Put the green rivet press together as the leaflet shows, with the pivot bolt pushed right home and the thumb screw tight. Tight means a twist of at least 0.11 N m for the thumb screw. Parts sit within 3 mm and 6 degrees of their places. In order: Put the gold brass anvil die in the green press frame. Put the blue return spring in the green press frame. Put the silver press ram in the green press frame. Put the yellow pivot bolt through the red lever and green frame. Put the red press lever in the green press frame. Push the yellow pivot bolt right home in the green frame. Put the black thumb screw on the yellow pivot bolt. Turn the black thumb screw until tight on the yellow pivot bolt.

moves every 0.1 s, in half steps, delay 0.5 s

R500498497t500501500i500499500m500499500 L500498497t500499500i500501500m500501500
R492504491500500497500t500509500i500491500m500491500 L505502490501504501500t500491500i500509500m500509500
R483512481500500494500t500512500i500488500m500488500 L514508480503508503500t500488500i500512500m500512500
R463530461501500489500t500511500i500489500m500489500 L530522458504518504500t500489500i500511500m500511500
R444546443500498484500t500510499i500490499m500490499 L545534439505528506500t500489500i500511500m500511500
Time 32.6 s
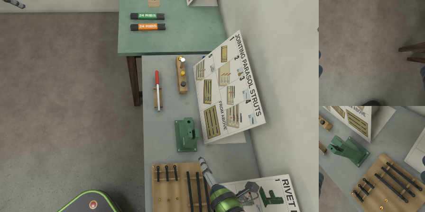C565 R549658266518581556573527437126t500425646i512574647m488574647e478625180 L362634405496592539599499511126t500575645i512426647m488426647e370612303

R424562426499498477500t500511500i500489500m500489500 L559546421508536509500t500489500i500511500m500511500
R413570417497496476500t500511500i500489500m500489500 L566552412511542509500t500489500i500511500m500511500
R409574412497496473500t500512500i500488500m500488500 L570558407511544509500t500489500i500511500m500511500
R410574414496494474500t500511500i500489500m500489500 L571560405511546506500t500489500i500511500m500511500
R417568421494494476500t500511500i500489500m500489500 L572560407510546505500t500489500i500511500m500511500
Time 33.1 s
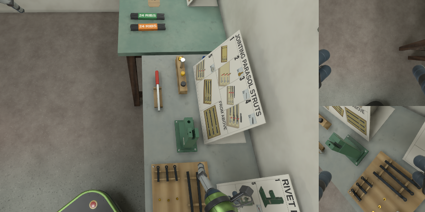C565 R546661263521580556574525437107t500437646i512561647m488561647e474626178 L365636401497592540600501505108t500563646i512438647m488438647e371614301

R428558430494494478500t500511500i500488500m500488500 L572558407511548504500t500489500i500512500m500512500
R444546445495496483500t500512500i500488500m500488500 L572558407511548504500t500489500i500512500m500512500
R460534461498496489500t500512500i500488500m500488500 L572558407511548504500t500488500i500512500m500512500
R475520474499498493500t500512500i500488500m500488500 L571560405511546501500t500488500i500512500m500512500
Rt500504499i500497499m500497499 L572560407510546499500t500487500i500513500m500513500
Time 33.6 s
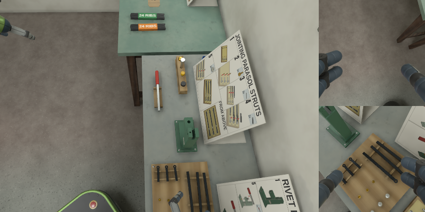C565 R529675247533577555579510439074t500454646i512545647m488545647e451628165 L379647384504588547597508476075t500547646i512455647m488455647e378623284

Rt500512497i500490498m500490498 L571558408511546498500t500495499i500504499m500504499
Rt500503499i500497499m500497499 L571558408511546498500t500487496i500510497m500510497
Rt500511497i500491498m500491498 L568560408512546495500t500495499i500503499m500503499
Rt500498501i500501501m500501501 L568560408512546495500t500488497i500509498m500509498
Rt500506499i500496499m500496499 L568560408512546492500t500503502i500499502m500499502
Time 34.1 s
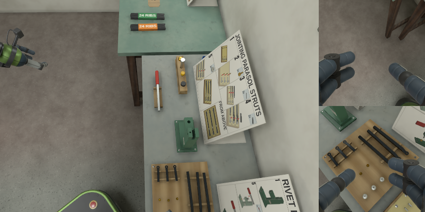C565 R519683237539574555581500442040t500471646i512528647m488528647e437625158 L394660365519585550583513447041t500530646i512471647m488471647e384627266

Rt500496502i500503501m500503501 L569560409512546492500t500496499i500503500m500503500
Ri500502501m500502501 L569558409510546491500t500506502i500497501m500497501
L568558411510546491500
L562552419510542491500
Rt500499500 L553546430508536491500
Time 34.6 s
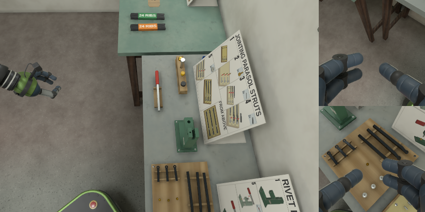C565 R519683237539574554581500441027t500478644i512522646m488522646e436625158 L409672347536580548562517424018t500516643i512482645m488482645e387628250

L542536445506528492500
L529526461505520493500
L519516473
L508508485501506499500
hold
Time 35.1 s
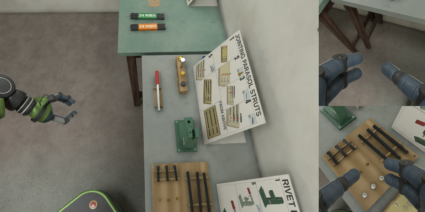C565 R519683237539574554581500442031t500476645i512524647m488524647e436625158 L423684330555574540537521410025t500521645i512480646m488480646e386627239

hold
hold
hold
B500502499
B501506495
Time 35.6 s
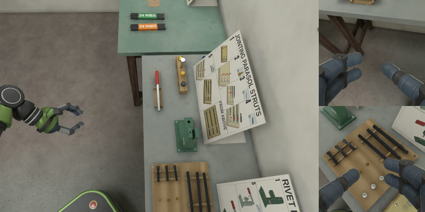C565 R519683237539574554581500442032t500475645i512524647m488524647e436625158 L429688323562571535527523407025t500522645i512479646m488479646e385627235

B503512491
B505518486
B507524481
B508530476
B510535472
B512540468
B513545464
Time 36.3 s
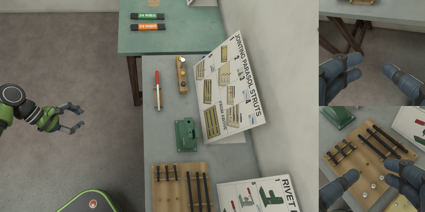C565 R519683237540574554580500440032t500475645i512524647m488524647e434625160 L429688324562571534526523406025t500522645i512479646m488479646e385627238

B514550460
B516554457
B517558454
B518561451
B519564448
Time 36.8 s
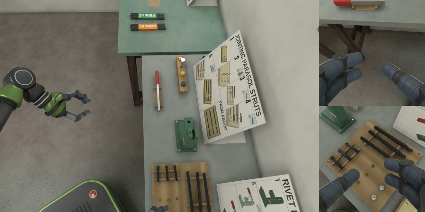C565 R515683243545574550575500433032t500475645i512524647m488524647e424625173 L434688337565571529517523404025t500522645i512479646m488479646e382627255

B521566447
B521568445
B522570444
B522571443
B522571443
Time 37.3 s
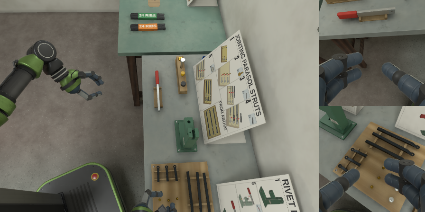C565 R509683253552574542563500422032t500475645i512524647m488524647e409625198 L444688359569571518502523403025t500522645i512479646m488479646e380627286

B522571443
B522570443
B521569444
B520567446
B520566448
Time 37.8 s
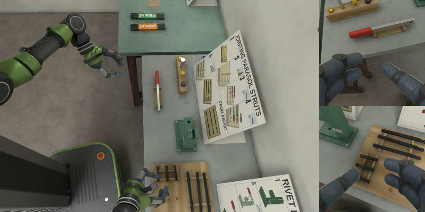C565 R505683266560574531546500411032t500475645i512524647m488524647e396625233 L463688384571571504482523404025t500522645i512479646m488479646e385627325

B519563449
B518560451
B517556455
B516553458
B514548461
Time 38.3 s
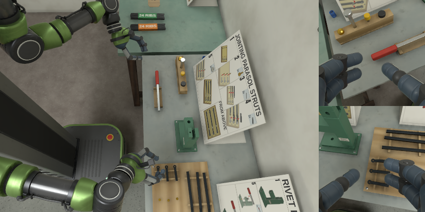C565 R504683281565574518527500404032t500475645i512524647m488524647e390625271 L487688404570571489463523410025t500522645i512479646m488479646e399627363

B512544465
B511539469
B509534473
B508527478
B506522483
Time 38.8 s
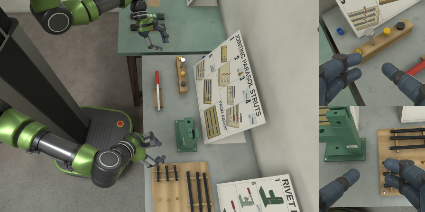C565 R505683293567574507510500400032t500475645i512524647m488524647e391625303 L510688418567571477448522418025t500522645i512479646m488479646e416627392

B504516487
B502510492
hold
hold
hold
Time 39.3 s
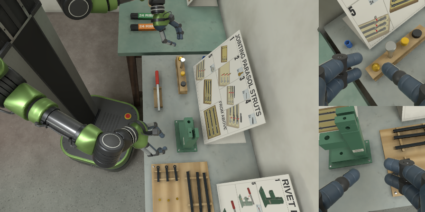C565 R507683301567574499499500400032t500475645i512524647m488524647e395625322 L525688424564571470439522424025t500522645i512479646m488479646e429627409

L499498499
hold
hold
hold
R499506501e500508500 L499506501e500508500
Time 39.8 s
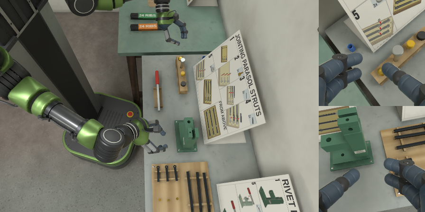C565 R508683302567574498496500400032t500475645i512524647m488524647e396625327 L529688425563571468437523425025t500522645i512479646m488479646e432627412

R497516500e500516500 L497514500e500516500
R497520500e500520500 L497520500e500520500
hold
hold
hold
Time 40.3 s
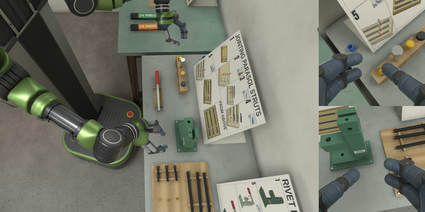C565 R508683302567574498496500400032t500475645i512524647m488524647e396625327 L529688425563571468437523425025t500522645i512479646m488479646e432627412

L499502499499500499500
L499516499495500491500
L499532496490502480500
L498550494484504469500
L498562494480504462500
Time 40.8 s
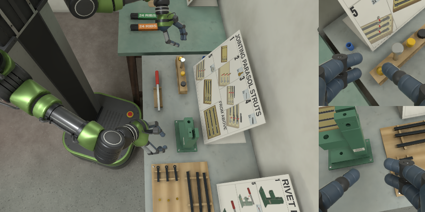C565 R507686302567574498496500400032t500475645i512524647m488524647e396628327 L528691425563571468437523425025t500522645i512479646m488479646e432629412

L499570493477504459500
L498570491478504460500
L499560493482504465500
L498544494487502474500
L497526497491500484500
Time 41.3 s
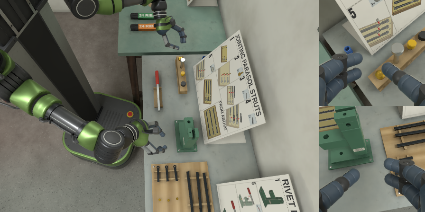C565 R507686302567574498496500400032t500475645i512524647m488524647e396628327 L529696424570561463439525425025t500522645i512479646m488479646e433629412

L499512499496500493500
hold
hold
hold
L503508497
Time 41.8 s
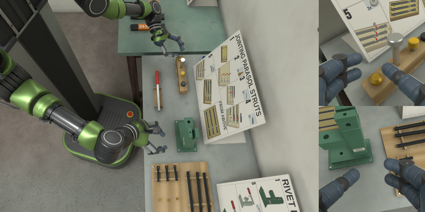C565 R507686302567574498496500400032t500475645i512524647m488524647e396628327 L529708422581536455444529423025t500522645i512479646m488479646e441631416

L509518495
L512526492
L512532492
L509528495
L504524499
L500518500
